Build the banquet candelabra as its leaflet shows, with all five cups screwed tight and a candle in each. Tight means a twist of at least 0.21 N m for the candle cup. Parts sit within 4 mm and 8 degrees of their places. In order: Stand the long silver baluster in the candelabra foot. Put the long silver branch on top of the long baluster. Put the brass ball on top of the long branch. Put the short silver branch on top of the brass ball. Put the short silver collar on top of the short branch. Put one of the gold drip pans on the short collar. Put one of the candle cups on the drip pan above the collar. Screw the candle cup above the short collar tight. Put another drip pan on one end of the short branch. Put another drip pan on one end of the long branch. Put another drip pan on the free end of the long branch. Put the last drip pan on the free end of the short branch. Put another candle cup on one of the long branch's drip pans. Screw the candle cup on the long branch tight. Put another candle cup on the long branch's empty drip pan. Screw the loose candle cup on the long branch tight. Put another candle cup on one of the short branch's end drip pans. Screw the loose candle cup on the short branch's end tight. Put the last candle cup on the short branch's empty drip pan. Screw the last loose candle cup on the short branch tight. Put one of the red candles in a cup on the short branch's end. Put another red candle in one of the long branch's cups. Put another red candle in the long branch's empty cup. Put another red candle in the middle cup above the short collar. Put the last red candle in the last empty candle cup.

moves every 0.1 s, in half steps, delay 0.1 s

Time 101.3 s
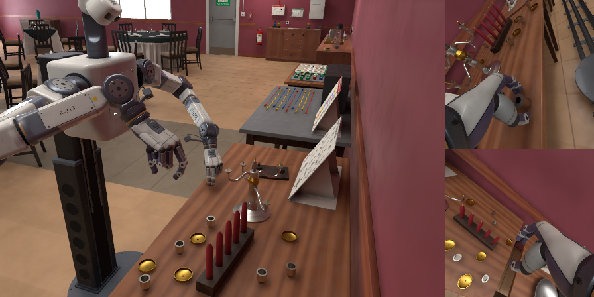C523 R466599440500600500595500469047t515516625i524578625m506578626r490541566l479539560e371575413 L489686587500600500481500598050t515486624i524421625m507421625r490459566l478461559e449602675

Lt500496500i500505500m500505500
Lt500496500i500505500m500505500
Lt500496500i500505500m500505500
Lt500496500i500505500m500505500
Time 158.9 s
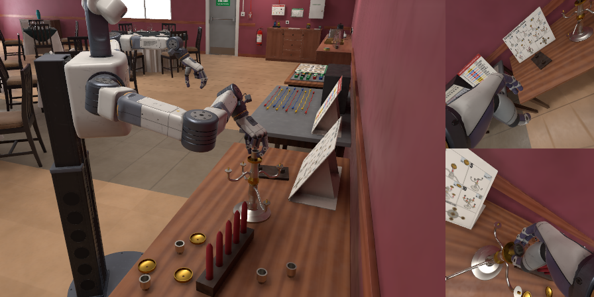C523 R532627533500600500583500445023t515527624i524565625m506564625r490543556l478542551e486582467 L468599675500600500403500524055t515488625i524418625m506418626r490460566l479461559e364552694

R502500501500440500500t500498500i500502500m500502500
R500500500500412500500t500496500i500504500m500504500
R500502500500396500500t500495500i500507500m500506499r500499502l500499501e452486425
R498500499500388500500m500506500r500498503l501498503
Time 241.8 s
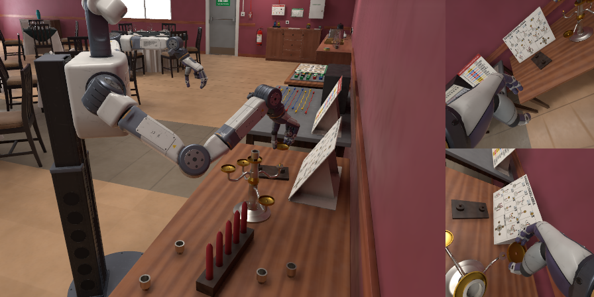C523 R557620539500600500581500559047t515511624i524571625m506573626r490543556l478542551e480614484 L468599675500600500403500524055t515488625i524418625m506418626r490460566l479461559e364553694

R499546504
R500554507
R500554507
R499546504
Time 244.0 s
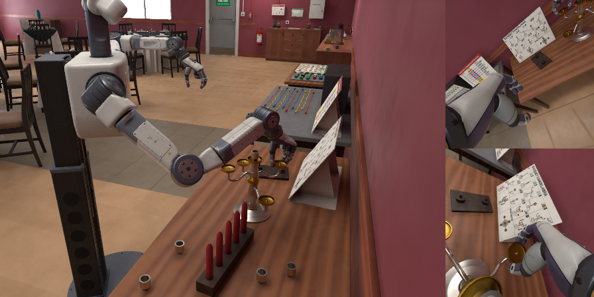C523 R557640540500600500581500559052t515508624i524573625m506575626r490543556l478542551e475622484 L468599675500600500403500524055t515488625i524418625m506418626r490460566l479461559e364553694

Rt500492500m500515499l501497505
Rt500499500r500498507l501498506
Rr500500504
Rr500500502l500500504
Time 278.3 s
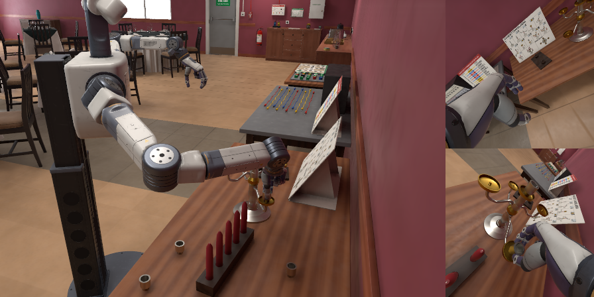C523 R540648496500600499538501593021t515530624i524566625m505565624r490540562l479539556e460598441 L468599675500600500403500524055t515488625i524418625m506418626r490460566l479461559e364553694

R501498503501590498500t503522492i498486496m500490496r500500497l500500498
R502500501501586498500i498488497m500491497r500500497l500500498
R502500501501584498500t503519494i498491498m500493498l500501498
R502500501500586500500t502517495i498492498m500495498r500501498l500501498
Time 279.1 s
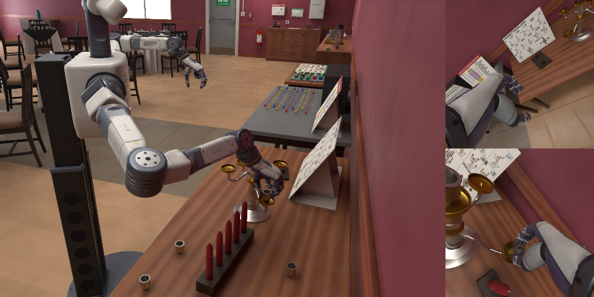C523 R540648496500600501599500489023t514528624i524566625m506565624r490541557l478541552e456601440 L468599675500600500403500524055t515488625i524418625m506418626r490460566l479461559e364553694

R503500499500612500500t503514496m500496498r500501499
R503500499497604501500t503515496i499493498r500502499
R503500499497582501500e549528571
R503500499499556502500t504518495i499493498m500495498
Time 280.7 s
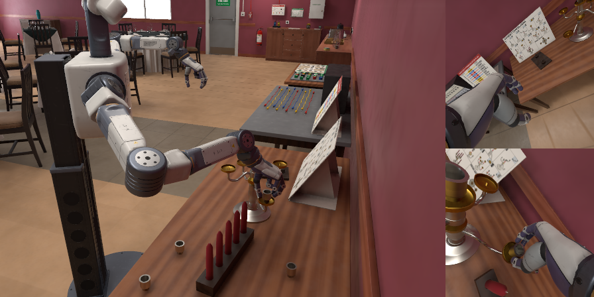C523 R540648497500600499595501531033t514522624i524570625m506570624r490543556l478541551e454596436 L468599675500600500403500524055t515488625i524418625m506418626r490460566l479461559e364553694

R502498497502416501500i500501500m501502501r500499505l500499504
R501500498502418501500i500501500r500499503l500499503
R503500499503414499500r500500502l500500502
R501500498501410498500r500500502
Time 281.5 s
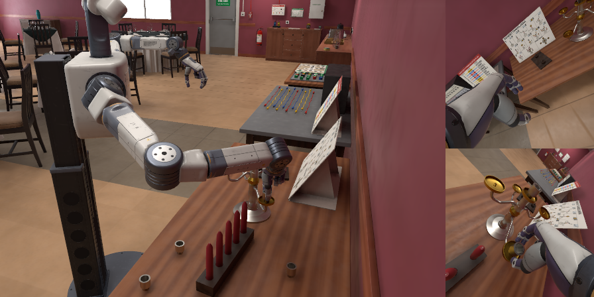C523 R540648496501600500492500600035t514522624i524572625m507572625r490541564l478540558e468599449 L468599675500600500403500524055t515488625i524418625m506418626r490460566l479461559e364553694

R500500500499398502500t501505500i500496500m500495500r500499502l501499502
R500498500499420502500
R498500499497456501500t500505500i500496500m500495500
R498500499497504501500t500501500m500499500
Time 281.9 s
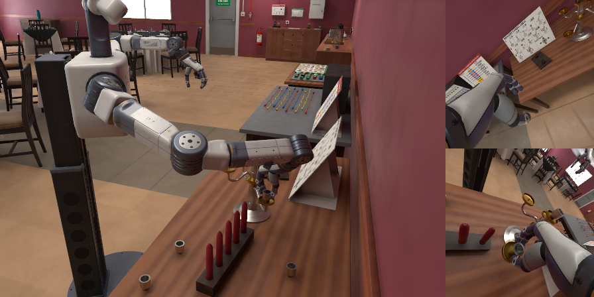C523 R540648497500600501440499580027t515525625i524568625m507567625r490540566l479539560e480596463 L468599675500600500403500524055t515488625i524418625m506418626r490460566l479461559e364553694

R499500497497550501500t500508498i500498499m500497499r500500499l500500499e469504456
R499502497499586502500t501518495i499493498m499493497r500500497l500500498
R499502497500606500500t503524492i499490497m499490496l501500497
R498500499500612500500t504524492i498488497m499489496r500500497
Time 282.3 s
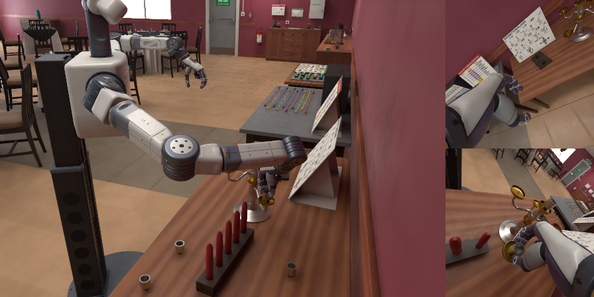C523 R540648496500600499487501599022t514529624i524567625m506565624r490540564l479539558e470598450 L468599675500600500403500524055t515488625i524418625m506418626r490460566l479461559e364553694

R500498500501610498500t504526490i498487496m500488495r500500497l501501497e425484421
R500498500501600498500i498486496m500487495r500500497
R500498500501592498500t504524491i498487496m500489495r500500497l500500498
R499500502501586498500t503522492i498489497m500490496r500500497l500500498
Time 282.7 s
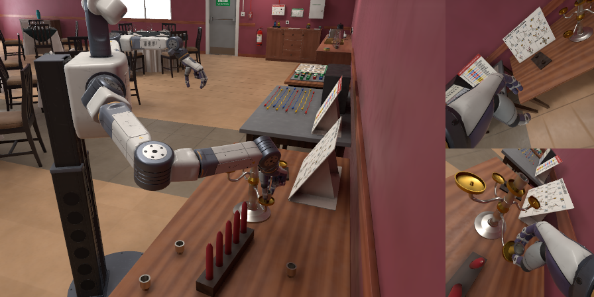C523 R540648496500600499557501582021t515529624i524566625m506565624r490540561l479540555e457594437 L468599675500600500403500524055t515488625i524418625m506418626r490460566l479461559e364553694

R501498503501582498500t503519493i498490497m500491496l500500498
R501500503502580501500t502517495i498491498m500493497r500501497l500501498
R501500503502582501500t502515496i499492498
R502500501500584500500i499493498m500494498l500501499
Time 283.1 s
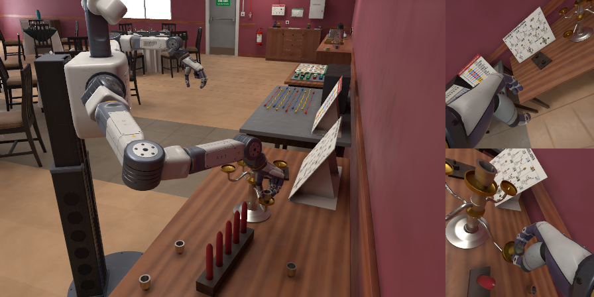C523 R540648496499600500593501537022t514528624i524566625m506565624r490541557l479540552e454593435 L468599675500600500403500524055t515488625i524418625m506418626r490460566l479461559e364553694

R502500501498592499500t503514496i499494498m500495498r499501499l500501499
R502500501500602500500
R502500501500612500500t504515496r499501499l500501499
R503500499500614500500t504518495i498493498m499493498r500502499
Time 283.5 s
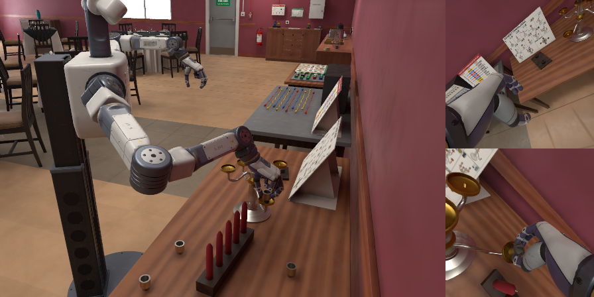C523 R540648496500600501594500467022t514528624i524566625m506565624r490541556l478541551e460601442 L468599675500600500403500524055t515488625i524418625m506418626r490460566l479461559e364553694

R503500499497600501500t504520494i498492498m499492497
R503500499497580501500
Rt502510498i500496499m500497499
R501500498499492502500t501500500i501500500m501500500r500499500
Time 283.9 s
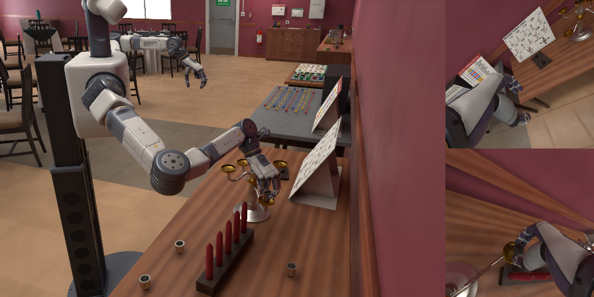C523 R540648497501600500564499423022t513528624i523565625m505564624r490543556l478542551e468608454 L468599675500600500403500524055t515488625i524418625m506418626r490460566l479461559e364553694

R501500498498446503500t501498500i500503500m501503500
R501502498498412503500t500496500i500505500m501505500
R500502500499394502500m500504500
R498502499502388501500i500501500e447446431
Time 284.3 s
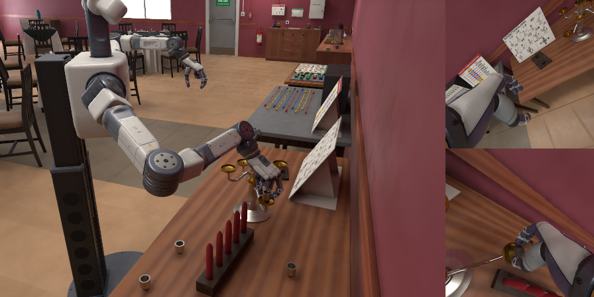C523 R540648497500600499594500467031t514523624i523569625m506569624r490542556l478542551e460602443 L468599675500600500403500524055t515488625i524418625m506418626r490460566l479461559e364553694

R498500499502394501500t500499500i500501500m500502500r500499502l500499501
R498500496500402500500t501499500m500502500r500497503l500499504
R498500499502410501500i500502501r500499506l500499503e486466478
R501500498502416501500m500501501l501499505
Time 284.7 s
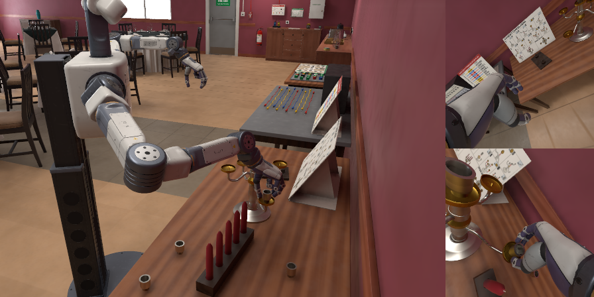C523 R540648497500600499593501537034t515522624i523571625m506571625r490540559l478541554e454593435 L468599675500600500403500524055t515488625i524418625m506418626r490460566l479461559e364553694

R502498497503420499500r500500503l500500503
R501500498503418499500r500500502l500500503
R501500498500416500500m500501500r500500502
R502500501500412500500r500500502
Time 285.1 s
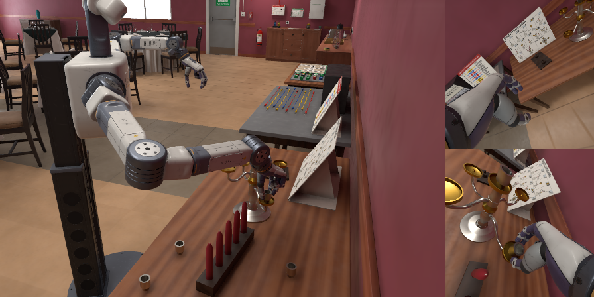C523 R540648496500600499557500582035t515522624i523572626m506572625r490540563l478540557e457593437 L468599675500600500403500524055t515488625i524418625m506418626r490460566l479461559e364553694

R502500501500406500500r500500502l501500501
R501500503500396500500r500500502
R499500502500390500500
R499500502499388502500t500501500i500498500m500499500l500499501e583490589
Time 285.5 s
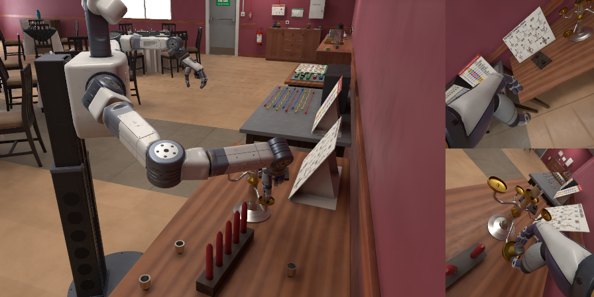C523 R540648496501600500488500599035t515522624i523572626m506572625r490540565l479540558e469597449 L468599675500600500403500524055t515488625i524418625m506418626r490460566l479461559e364553694

R500500500499402502500t500505500i500494500m500495500
R500498500499424502500l500499501
R498500499497466501500t500504500i500495500m500495500
R499500497497514501500t501500500i500499500m500499500
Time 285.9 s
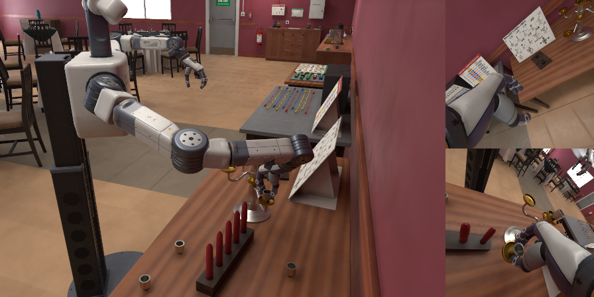C523 R540648497500600501440499580027t515525624i524566626m506567625r490540566l479539559e480595462 L468599675500600500403500524055t515488625i524418625m506418626r490460566l479461559e364553694

R501502496497560501500t501514497i499493498m500494498r500500499l500500499e463504447
R499502497497590501500t502525492i498487496m500490496r500500497l501500497
R499500497500608500500t502521493i499488496
R498500499501612498500t504520493r500500497l501501497
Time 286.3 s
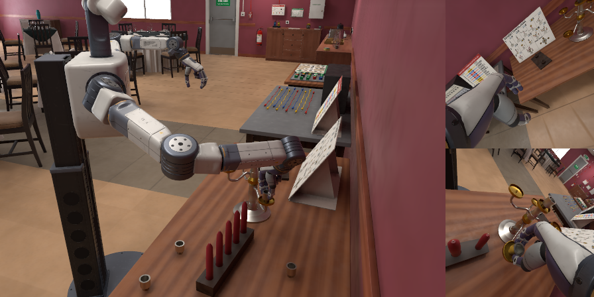C523 R540648496500600499492501600022t513529624i524566625m506566625r490540563l479539557e469596449 L468599675500600500403500524055t515488625i524418625m506418626r490460566l479461559e364553694

R498500499501606498500i498488496r500500497l501500498e429480426
R500498500501598498500t505519494l500500498
R500498500501592498500t504518495i498489497m499492497r500500497l500500498
R499498502501586498500t504517495m499493497l500500498
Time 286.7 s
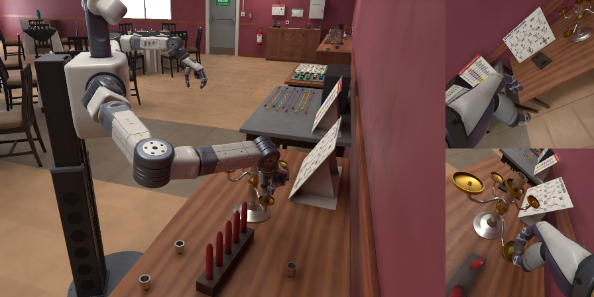C523 R540648496500600499560501580022t514528624i524566625m506565625r490540560l479540554e457592437 L468599675500600500403500524055t515488625i524418625m506418626r490460566l479461559e364553694

R499500502501582498500t503516495i498490497m500494497r500501497l500501498
R499500502500580500500t503513496i498491497m500496498l500501498
R499500502500584500500
R501500503500586500500t504514496m500495498r499501499l500501499
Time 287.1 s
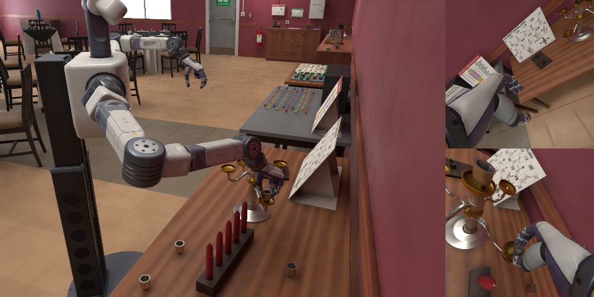C523 R540648496499600500594501534023t514528624i524566625m506565624r491541558l479541552e454591434 L468599675500600500403500524055t515488625i524418625m506418626r490460566l479461559e364553694

R502500501501594498500t504519494i498488496m500493497l500501499
R502500501500604500500t505522493i498487496m500492497
R502498501500610500500t505523492m500492497r500501499
R503498502497612501500t505525492i498485496m500491497
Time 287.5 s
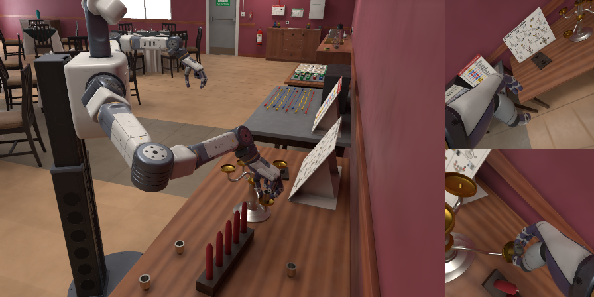C523 R540648496500600501593500463022t514528624i524565625m506564624r490542557l478542551e461598442 L468599675500600500403500524055t515488625i524418625m506418626r490460566l479461559e364553694

R503498502497596501500t505524492i498486496r500501499
R502498501497574501500t505523492i498487496m500493498r500501499
R502500501499544502500t506521494i498489497m500494498
R502500501499518502500t506517496i498491498m500496499
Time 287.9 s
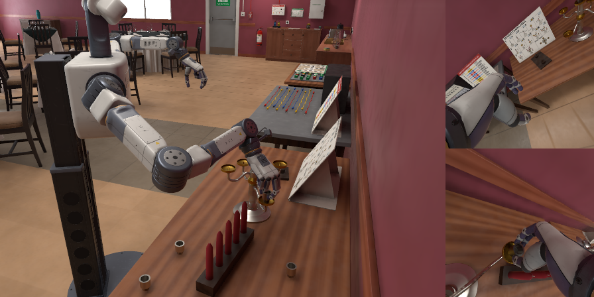C523 R540648496500600500561500420022t513528624i524564625m506564624r490543556l478542551e469605454 L468599675500600500403500524055t515488625i524418625m506418626r490460566l479461559e364553694

Rt506514497i498493498m500497499
Rt505511497i499493498m500498499
Rt504508498i499495498m500499500
R504500501499494502500t502505499i499497499m500499500
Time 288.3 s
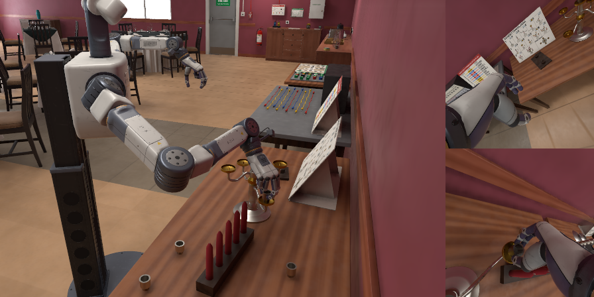C523 R540648496500600500559500419023t515527624i524565625m506564624r490543556l478542551e470605454 L468599675500600500403500524055t515488625i524418625m506418626r490460566l479461559e364553694

R504500501500474500500t501502500i500499500m500499500
R503500499500448500500t500499500i500502500m500501500
R500502500499418502500t500498500i500504500m500503500
R498502499499398502500t500495500i500507500m500507500r500500501l500500501e448454430
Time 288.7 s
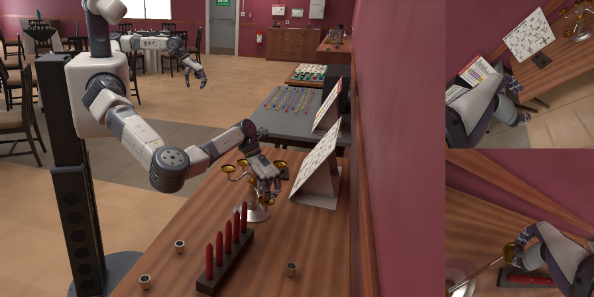C523 R541648497500600500583500444027t515524624i523567625m506566625r490543556l478542551e465602447 L468599675500600500403500524055t515488625i524418625m506418626r490460566l479461559e364553694

R498502499502390501500m500507500r500500503l500499504
R498500499502392501500t500498500m500504500r500499504l500499503
R498500499500402500500r500498507l501498505e466458461
R501500498500412500500r500499504l500500503
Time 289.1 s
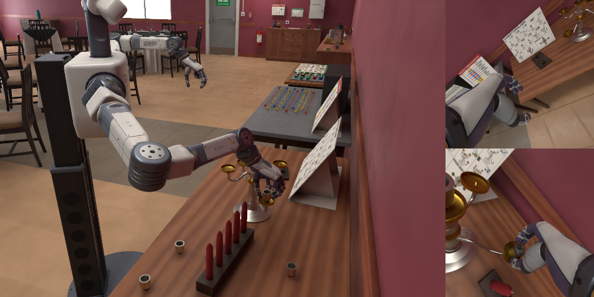C523 R540649497499600499599501517037t514521624i524572625m506572625r490541560l478540555e456593436 L468599675500600500403500524055t515488625i524418625m506418626r490460566l479461559e364553694

R501500498503416499500r500501503l500500503
R501500498503418499500r500500502l500500502
R502498497501420498500
R503498499502420501500
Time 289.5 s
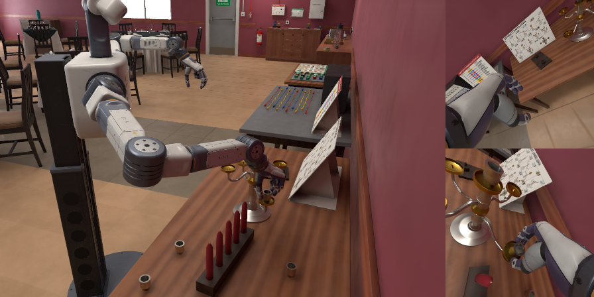C523 R540648496500600499573500569036t514521624i524572626m506572625r490541564l478540558e455590435 L468599675500600500403500524055t515488625i524418625m506418626r490460566l479461559e364553694

R502498501502416501500r500499501l501500501
R501500503500412500500r500499501
R500502500500402500500r500500501
R500502500500394500500r500500501l500499501e571512571
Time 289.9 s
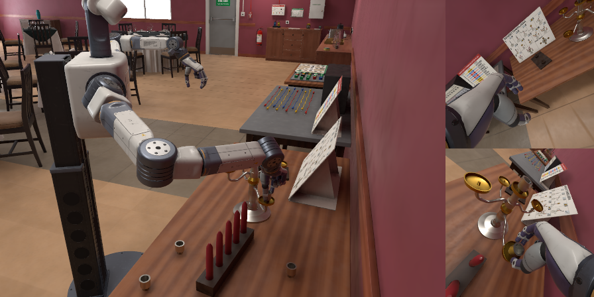C523 R540648496500600500518500598036t514521624i524572626m506572625r490540565l479540559e464595443 L468599675500600500403500524055t515488625i524418625m506418626r490460566l479461559e364553694

R500500500500388500500
R499500502500392500500t501505500i500495500m500496500e578486588
R499500502499412502500
R501498498497444501500t500505500i500495500m500496500
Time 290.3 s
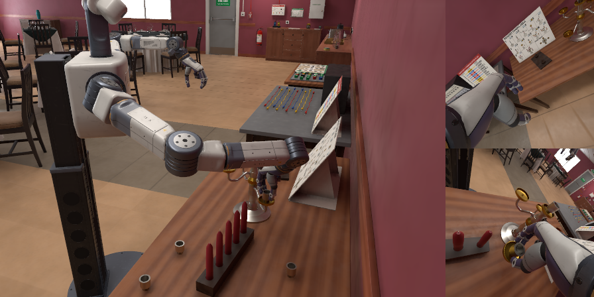C523 R540648497500600501447499585030t515525624i524569626m506569625r490540566l479539560e479593459 L468599675500600500403500524055t515488625i524418625m506418626r490460566l479461559e364553694

R499500497497490501500t500504500i500496500m500496500
R499500497497536501500t500505499m500499500l500500499
R499502497497578501500t501516496i499493498m500495498r500500498l500501498
R499502497498600499500t503527490i498488495m500490495r500500497l501500497e427504411
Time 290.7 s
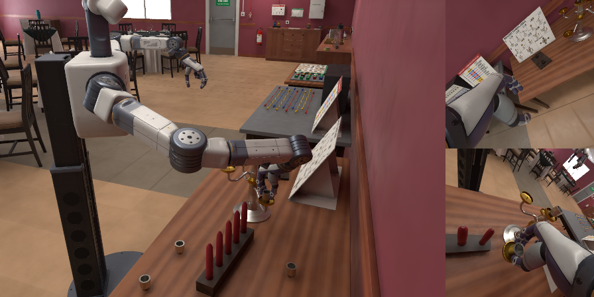C523 R540648496500600500464500593024t514528624i524566626m506567625r490540566l478539559e475594455 L468599675500600500403500524055t515488625i524418625m506418626r490460566l479461559e364553694

R498500499501610498500t504525491i498487496m500489496l501501497
R500498500501610498500i498485496m500489496r500500497
R502498501501600498500i498485496r500500497l501500498e440474439
R501498503501592498500t504522493r500500497l500500498
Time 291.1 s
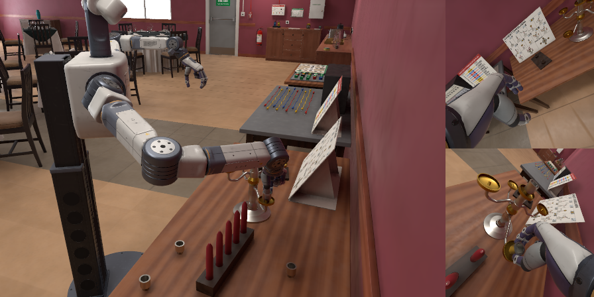C523 R540648496500600499538501593021t514529624i525566625m506565624r490540562l479540556e461592439 L468599675500600500403500524055t515488625i524418625m506418626r490460566l479461559e364553694

R502498501501586498500t503518495i498489497m500492498r500500497l500500498
R500500500501580498500t503515496i498491498m500494499r500500497l500500498
R500500500501578498500t503512497i498493498m500496499l500501498
R500500500502578501500t503510498i498494499m499497499r500501498l500501498
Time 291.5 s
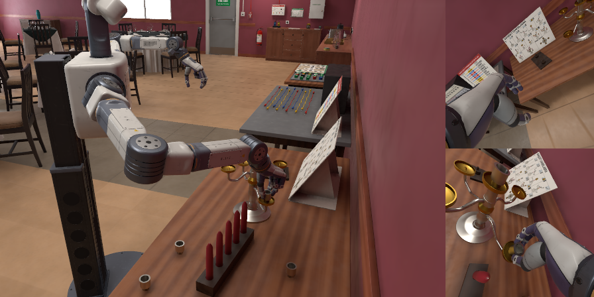C523 R540648496500600499583500556022t515528624i524566626m507565625r491540559l479540553e455588434 L468599675500600500403500524055t515488625i524418625m506418626r490460566l479461559e364553694

R502500501502580501500t502507498i499496498m500498499
R502500501500584500500t502505499i499497499m500499500l500501499
R502500501498594499500t502504499m500500499r499502500l500501500
R502500501500604500500t502508498i499495499m500498499l500500501
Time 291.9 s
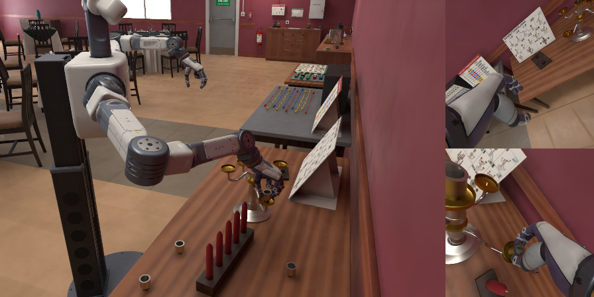C523 R540648496500600500600500498024t515527624i524566625m506566625r490541557l478541552e458591437 L468599675500600500403500524055t515488625i524418625m506418626r490460566l479461559e364553694

R502500501500612500500t502512497i499493498m500496498
R503500499500610500500t503516496i499492498m500495499r500501499l500500499
R503500499497594501500
R503500499497568501500t503513497i499494499
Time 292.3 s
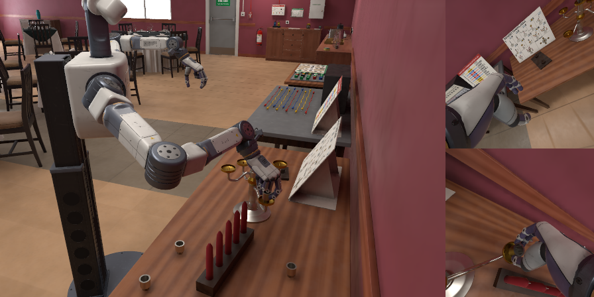C523 R540648496501600501572500431022t514527624i524564625m506565625r490543557l478541552e468600449 L468599675500600500403500524055t515488625i524418625m506418626r490460566l479461559e364553694

R501500498499520502500t501505499i499498499m500499499l500500501
R501500498499472502500t500499500i500501500m500501500r500500501
R501502498499430502500t501497500i500504500m500504500
R500502500499404502500t500496500i500506500m500505500
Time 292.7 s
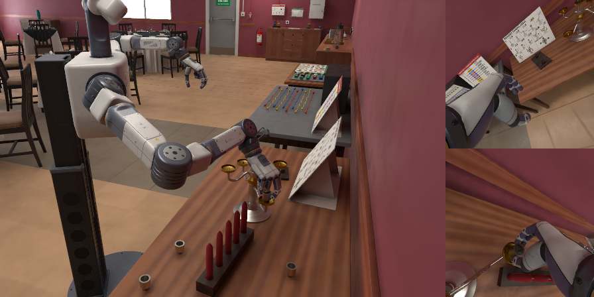C523 R541648497501600500580500440027t515524625i524566625m506566625r490543557l478541552e466599447 L468599675500600500403500524055t515488625i524418625m506418626r490460566l479461559e364553694

R498502499499390502500i500505500e445456435
R498500499500390500500
R498500499502398501500i500502500m500502500r500498503l501498503
R498500499502408501500r500499503l500499503e476464472
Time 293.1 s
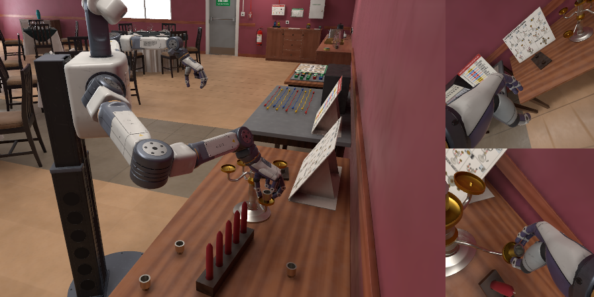C523 R540649497500600499599501511034t515522625i524571625m506570625r490542558l478541553e456591436 L468599675500600500403500524055t515488625i524418625m506418626r490460566l479461559e364553694

R501500498502416501500l501497503
R502500497503420499500m500501501r500498504l501498503
R501500498503422499500l501499503
R501498498501422498500r500499504
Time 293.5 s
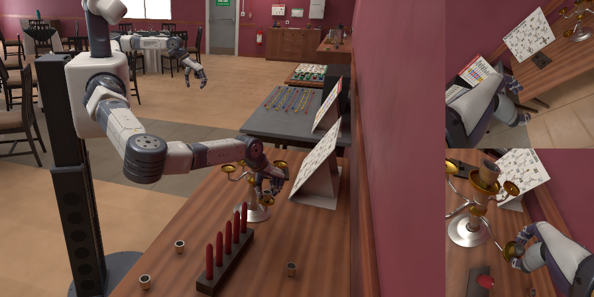C523 R540649496500600499577501564035t514522625i524572625m506572625r490540563l479538557e456588434 L468599675500600500403500524055t515488625i524418625m506418626r490460566l479461559e364553694

R502498501500416500500t501500500r500500502
R502500501502412501500r500500502l500500501
R502500501502404501500r500500501
R500500500500394500500
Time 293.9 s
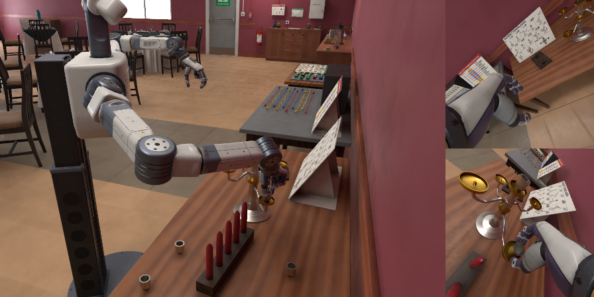C523 R540648496500600500524500597036t515522625i524572625m506572626r490540566l479538559e463592441 L468599675500600500403500524055t515488625i524418625m506418626r490460566l479461559e364553694

R500500500500388500500l500501501e578506581
R501500503500388500500t500504500i500497500m500496500
R502500501500406500500t500506500i500496500m500494500e567484583
R500500500497432501500i500496500
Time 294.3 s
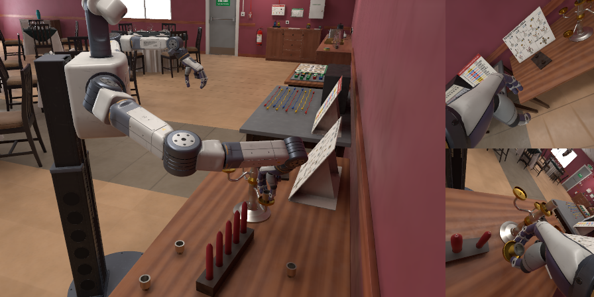C523 R540648497500600502450499587030t515525625i524570625m506569626r490540566l478539560e478592458 L468599675500600500403500524055t515488625i524418625m506418626r490460566l479461559e364553694

R499498497497478501500t500504500i500496500m500496500
R498500499497524501500t500504499i500499500m500498499
R499502497497566501500t501516495i499494498m500493497r500501498l501500498
R499502497500594500500t503525491i498489497m500489495r500500497
